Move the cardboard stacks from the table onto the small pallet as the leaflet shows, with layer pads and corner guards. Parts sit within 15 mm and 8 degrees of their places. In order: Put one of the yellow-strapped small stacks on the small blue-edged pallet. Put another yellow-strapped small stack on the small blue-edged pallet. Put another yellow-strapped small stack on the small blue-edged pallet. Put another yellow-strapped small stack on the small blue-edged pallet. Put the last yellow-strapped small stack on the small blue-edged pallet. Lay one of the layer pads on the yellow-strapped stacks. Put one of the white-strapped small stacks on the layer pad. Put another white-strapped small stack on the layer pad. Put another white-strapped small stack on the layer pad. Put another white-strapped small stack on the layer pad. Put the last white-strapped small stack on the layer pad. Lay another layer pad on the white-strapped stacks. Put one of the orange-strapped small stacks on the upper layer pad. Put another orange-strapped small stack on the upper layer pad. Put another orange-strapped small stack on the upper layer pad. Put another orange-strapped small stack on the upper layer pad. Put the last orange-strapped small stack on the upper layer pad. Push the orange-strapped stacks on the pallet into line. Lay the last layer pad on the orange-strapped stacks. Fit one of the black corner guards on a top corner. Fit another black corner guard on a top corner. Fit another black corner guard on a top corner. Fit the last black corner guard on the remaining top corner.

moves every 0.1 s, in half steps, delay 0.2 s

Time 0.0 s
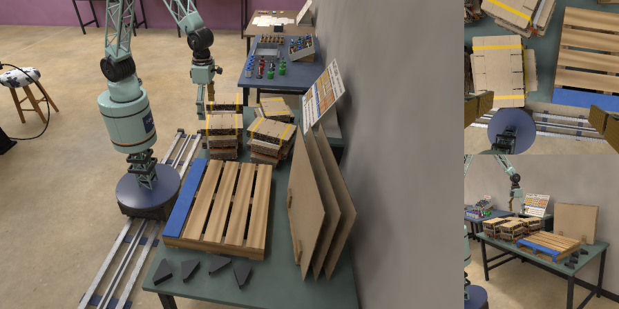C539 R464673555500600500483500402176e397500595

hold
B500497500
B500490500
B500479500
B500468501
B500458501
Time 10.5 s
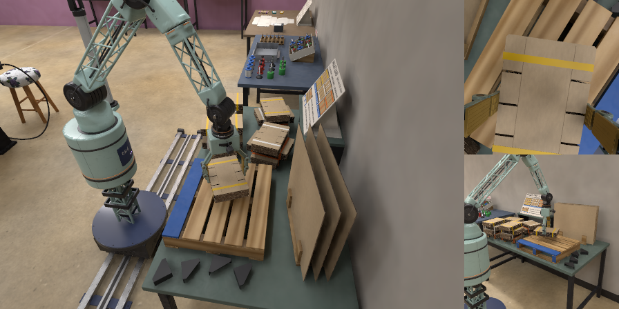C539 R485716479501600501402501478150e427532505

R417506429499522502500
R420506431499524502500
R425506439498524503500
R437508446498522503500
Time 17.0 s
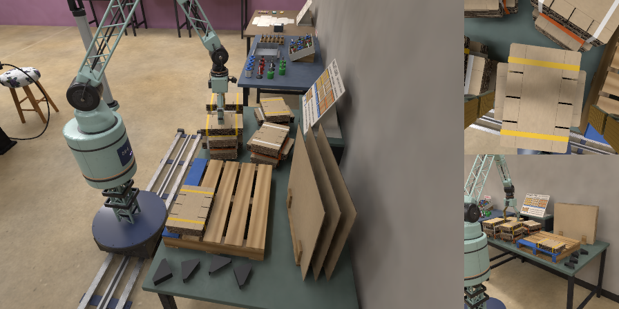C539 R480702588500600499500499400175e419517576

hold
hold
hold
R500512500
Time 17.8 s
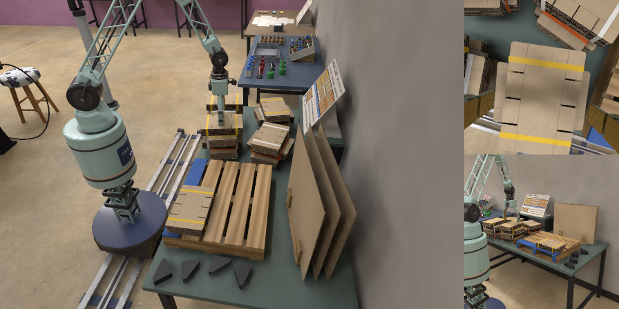C539 R480705588500600500501500400175e421519576

R500532500
R498516499
hold
hold
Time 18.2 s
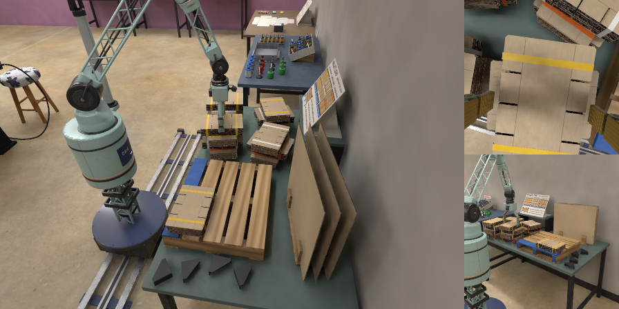C539 R480714589500600500500500400175e427524578

hold
R502500501500500500466
R500500500
hold
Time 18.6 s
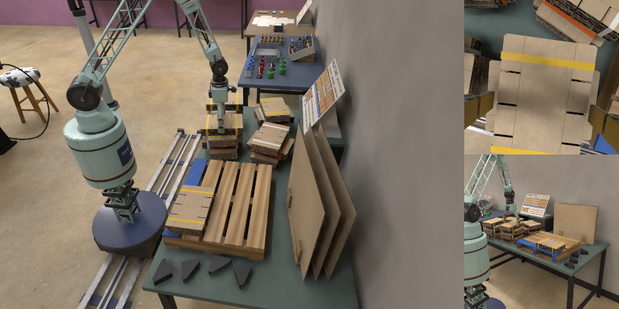C539 R479715589500600500500500400175e428524578

hold
hold
hold
hold
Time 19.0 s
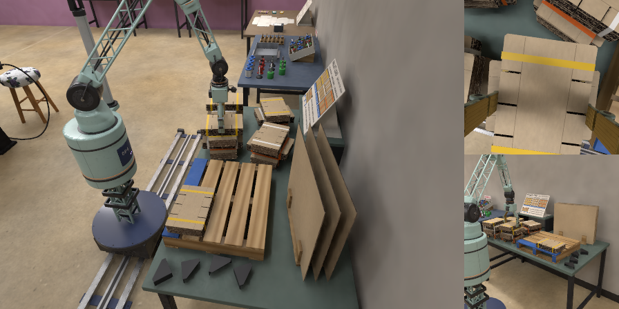C539 R479715589500600500500500400154e428524578

hold
R500500500
R500490500
R501474498500498500500
R499446490500488500500
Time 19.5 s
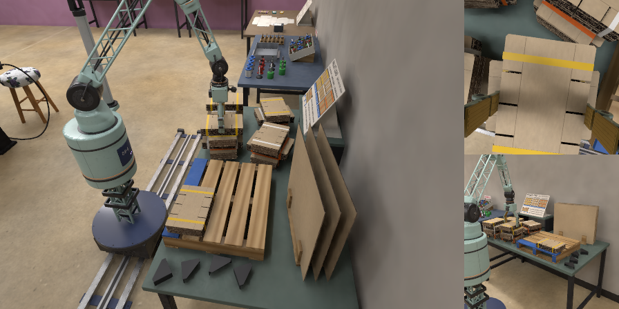C539 R480714589500600500500500400150e427524578

R493428480500478500500
R489432461502476501500
R485450447500478500500
R486472445499474502500
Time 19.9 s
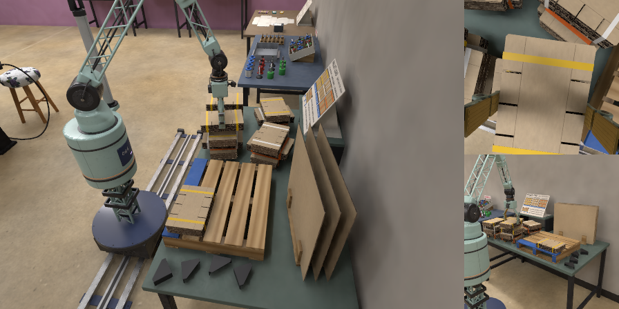C539 R479704587501600500509500400150e420518575

R488482451499468502500
R487492443497466501500
R483496431497464501500
R479498415497464501500
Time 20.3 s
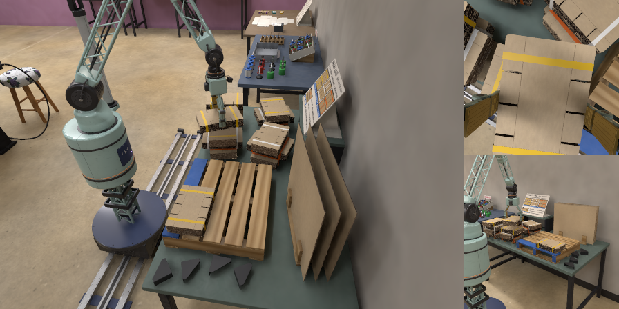C539 R476697576501600501530501404150e414512567

R475500401497464501500
R472502395497464501500
R472502395497464501500
R472502395496464502500
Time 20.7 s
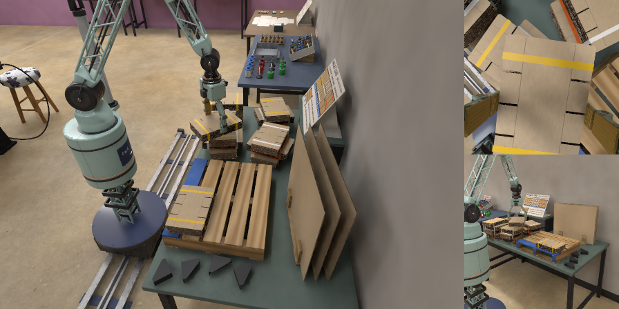C539 R472697558501600502555501416150e412510556

R473502397495464501500
R477504407496464500500
R481508423495466501500
R483512439495466501500
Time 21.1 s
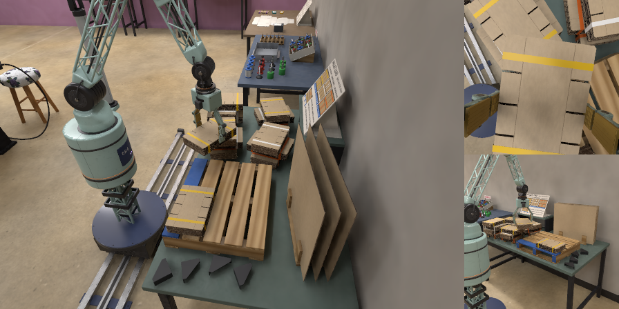C539 R466697536501600502576501435150e409509542

R487516448495464501500
R487526448496470500500
R487538448497476501500
R487558452497476501500
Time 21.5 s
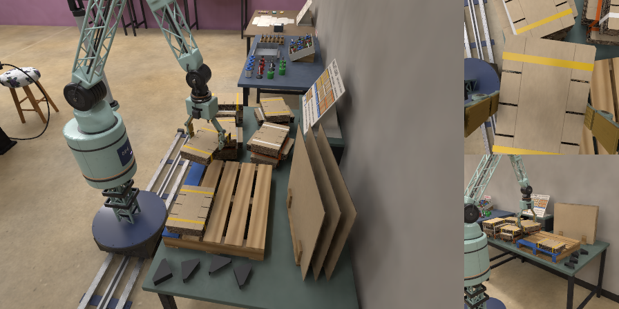C539 R463700521500600501591500458150e410510533

R490570462497474501500
R496560479498480499500
R497538493498486499500
R497514501
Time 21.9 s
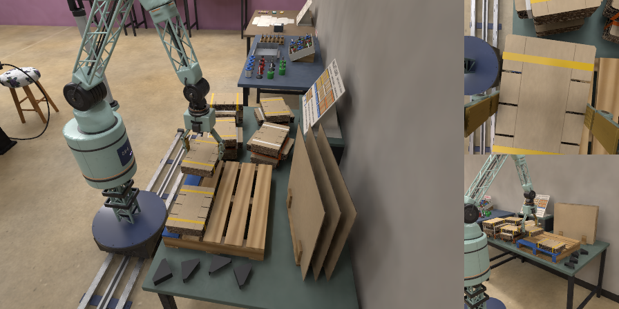C539 R460711511500600501597500477150e417518524

R502504501
hold
hold
R500510500
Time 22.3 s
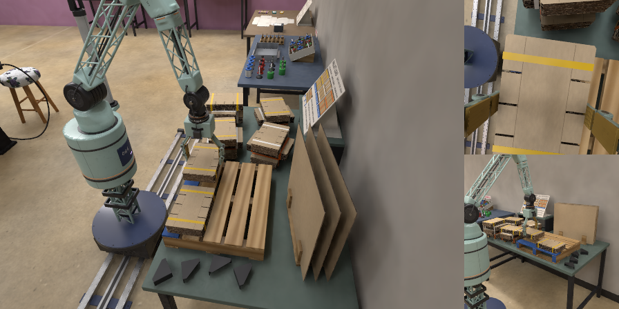C539 R460717510500600500599500483150e421521523

R500524500
R501544498
R500552496
R499550490498500499500
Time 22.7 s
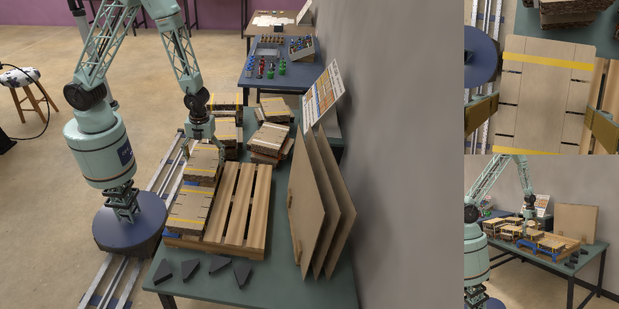C539 R460719510500600501599500483150e423523522

R497540489
R498526492
R499518495
R498508499
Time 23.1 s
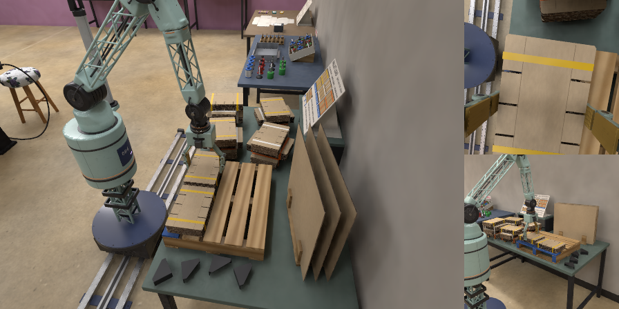C539 R460730509500600500599500483150e431531518

R500504500500500500522
hold
hold
R499498502
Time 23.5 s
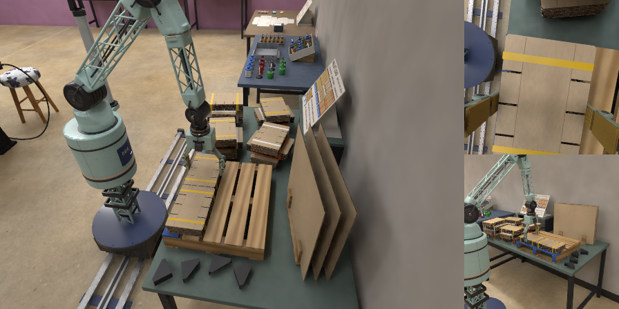C539 R460733508500600500599500483150e433533517

hold
hold
hold
hold
